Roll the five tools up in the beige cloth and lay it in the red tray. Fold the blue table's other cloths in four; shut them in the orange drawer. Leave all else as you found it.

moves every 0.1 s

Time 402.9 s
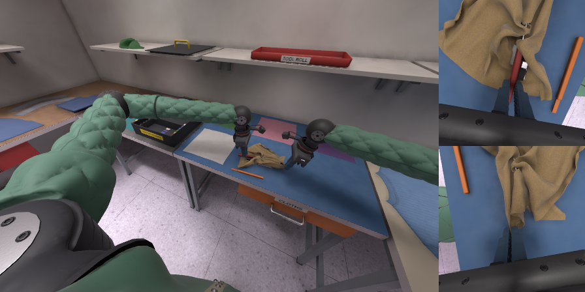C541 R576626360477597508533500595003e678568267 L533629383518598493464500407010e398561382

L494498501
L492498502
L492499502
L492499503e497499499
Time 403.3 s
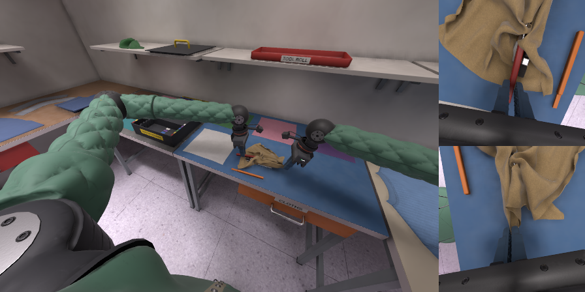C541 R575626360476597508533500595003e678568267 L530629384518598493464500407010e395561381

L492499503e497498499
L493498502
L494498501
L495498501
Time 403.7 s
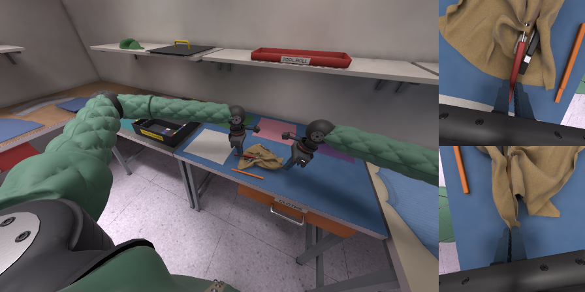C541 R576627360477597508533500595003e678568267 L527630385518598493464500407010e393561380

L497498501
hold
hold
hold
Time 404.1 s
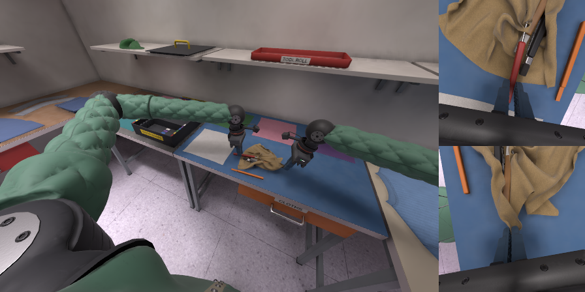C541 R576627360477597508533500595003e678568267 L527630385518598493464500407010e392561380

hold
hold
hold
hold
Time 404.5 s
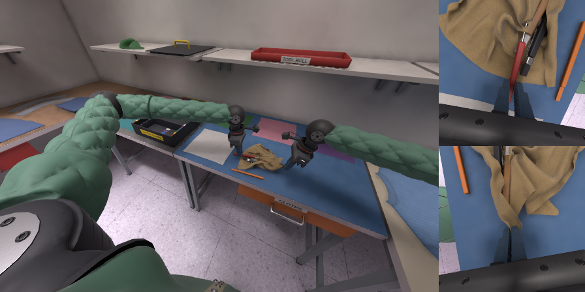C541 R576627360477597508533500595003e678568267 L527630385518598493464500407010e392561380

hold
hold
R500500496502501498500
R499501493505502495500
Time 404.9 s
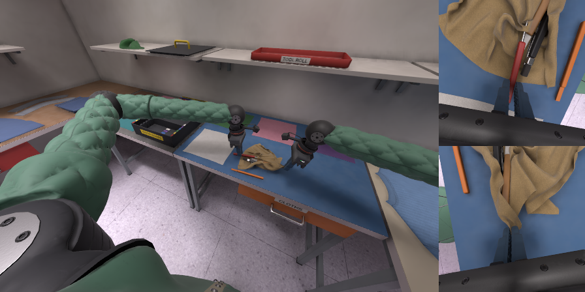C541 R575627359479597510533498594003e678568267 L527630385518598493464500407010e392561380

R499502490508503493500 L499498499
R499503489509503492500
R500504488510503491500
R500505487510503491500
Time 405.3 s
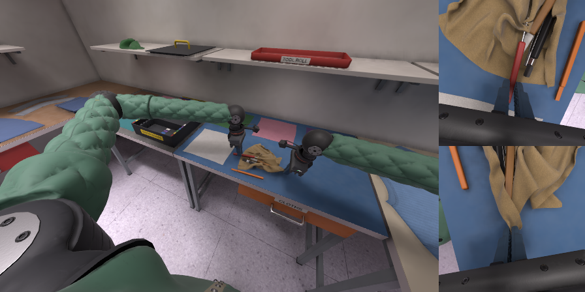C541 R575629355491597524536481591003e679568265 L527629385518598493464500407010e392561380

R500504487510504491500
R500504488510504491500
R499503489509503492500
R499502489508503493500
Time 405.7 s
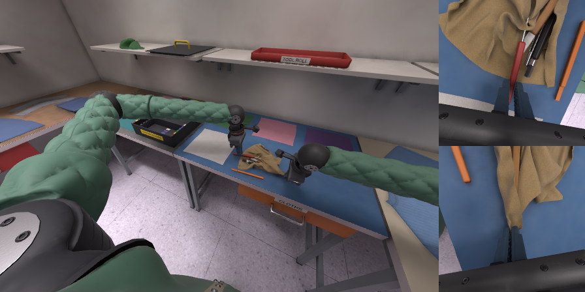C541 R574631351503593538537464586002e679569264 L527629385518598493464500407010e392561380

R500502491506502494500
R500501493504502496500
R500500496502501498500
R500499498
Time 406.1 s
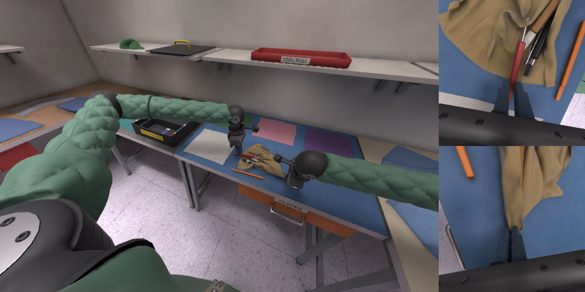C541 R575632349509590542537458583002e679570265 L527629385518598493464500407010e392561380

hold
hold
hold
R500499499
